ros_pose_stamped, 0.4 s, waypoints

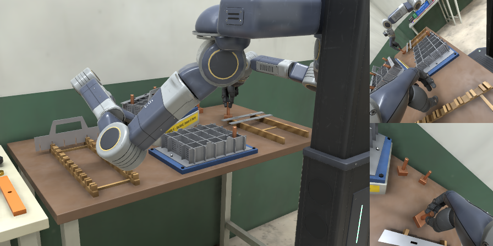R 678 -336 72, 0 0 -100, 99 -17 0, 3, tips 15 37 124, 24 56 126, 5 54 125, -10 40 60, -21 40 54. L 458 269 77, 0 0 -100, 0 100 0, 19, tips 15 -30 124, 24 -64 125, 6 -64 125, -10 -41 66, -21 -39 59. Base. Camera -590 765 505, 79 -54 -30, -56 -83 0
right_pose: {position: {x: 0.6785, y: -0.3362, z: 0.0723}, orientation: {x: -0.763, y: -0.646, z: 0.001, w: 0.002}}
right_gripper: {position: 0.0031}
right_thumb: {thumb_x: 0.0150, thumb_y: 0.0367, thumb_z: 0.1241}
right_index: {index_x: 0.0243, index_y: 0.0555, index_z: 0.1260}
right_middle: {middle_x: 0.0053, middle_y: 0.0541, middle_z: 0.1252}
right_ring: {ring_x: -0.0096, ring_y: 0.0402, ring_z: 0.0599}
right_little: {little_x: -0.0210, little_y: 0.0400, little_z: 0.0542}
left_pose: {position: {x: 0.4584, y: 0.2688, z: 0.0772}, orientation: {x: -0.002, y: 1.000, z: -0.001, w: 0.002}}
left_gripper: {position: 0.0187}
left_thumb: {thumb_x: 0.0147, thumb_y: -0.0301, thumb_z: 0.1240}
left_index: {index_x: 0.0235, index_y: -0.0640, index_z: 0.1250}
left_middle: {middle_x: 0.0062, middle_y: -0.0636, middle_z: 0.1252}
left_ring: {ring_x: -0.0099, ring_y: -0.0406, ring_z: 0.0659}
left_little: {little_x: -0.0213, little_y: -0.0391, little_z: 0.0594}
base: {forward: 0.0000, left: 0.0000, turn_left: 0.000}

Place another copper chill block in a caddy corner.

right_pose: {position: {x: 0.6789, y: -0.3349, z: 0.0734}, orientation: {x: -0.763, y: -0.646, z: 0.001, w: 0.003}}
right_gripper: {position: 0.0000}
right_thumb: {thumb_x: 0.0178, thumb_y: 0.0589, thumb_z: 0.1149}
right_index: {index_x: 0.0209, index_y: 0.0430, index_z: 0.1210}
right_middle: {middle_x: 0.0052, middle_y: 0.0444, middle_z: 0.1203}
right_ring: {ring_x: -0.0105, ring_y: 0.0419, ring_z: 0.0567}
right_little: {little_x: -0.0211, little_y: 0.0410, little_z: 0.0519}
left_pose: {position: {x: 0.4583, y: 0.2691, z: 0.0772}, orientation: {x: -0.002, y: 1.000, z: -0.001, w: 0.002}}
left_gripper: {position: 0.0189}
left_thumb: {thumb_x: 0.0148, thumb_y: -0.0310, thumb_z: 0.1235}
left_index: {index_x: 0.0241, index_y: -0.0640, index_z: 0.1250}
left_middle: {middle_x: 0.0064, middle_y: -0.0639, middle_z: 0.1246}
left_ring: {ring_x: -0.0099, ring_y: -0.0406, ring_z: 0.0656}
left_little: {little_x: -0.0211, little_y: -0.0392, little_z: 0.0593}
base: {forward: -0.0002, left: 0.0000, turn_left: 0.000}
